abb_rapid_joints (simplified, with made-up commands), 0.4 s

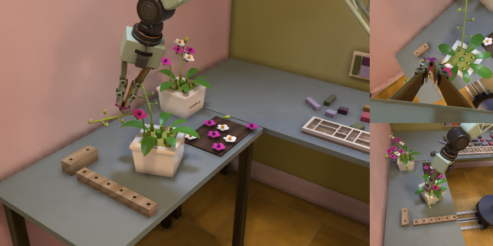R joints -9 39 90 1 30 53, 981 153 295, 37 7 -93, -64 -70 -31, 11. Torso joints 161. Camera 65 1077 921, 51 -71 -49, -81 -59 1
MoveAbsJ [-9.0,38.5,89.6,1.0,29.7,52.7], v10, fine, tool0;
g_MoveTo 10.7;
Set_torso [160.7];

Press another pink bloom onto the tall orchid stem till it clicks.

MoveAbsJ [-8.2,38.7,90.6,4.4,28.4,49.5], v40, fine, tool0;
g_MoveTo 0.1;
Set_torso [159.6];
